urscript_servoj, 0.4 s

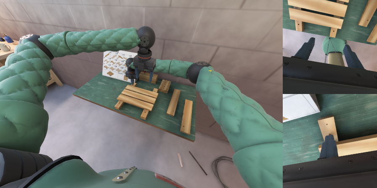R joints 84 0 -99 67 -93 78 -100, 838 235 61, 0 0 -100, -21 -98 0, 0. L joints 96 42 -85 125 98 -95 70, 595 87 316, 0 0 -100, -25 -97 -1, 73. Torso joints 688. Base. Head 11 45. Camera 143 19 649, 68 13 -72, 18 -98 0
servoj([1.4631, 0.0040, -1.7322, 1.1746, -1.6185, 1.3694, -1.7422]) # right
rq_move(255) # right
servoj([1.6720, 0.7255, -1.4848, 2.1883, 1.7090, -1.6570, 1.2197]) # left
rq_move(85) # left
set_torso([0.688])
set_base([0.000, 0.000, 0.0000])
set_head([0.1843, 0.7903])

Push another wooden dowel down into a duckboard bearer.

servoj([1.4324, -0.0027, -1.7491, 1.1488, -1.6323, 1.3474, -1.7558]) # right
servoj([1.6702, 0.7254, -1.4856, 2.1802, 1.7094, -1.6572, 1.2121]) # left
set_torso([0.687])
set_base([0.000, 0.000, -0.0002])
set_head([0.1832, 0.7901])
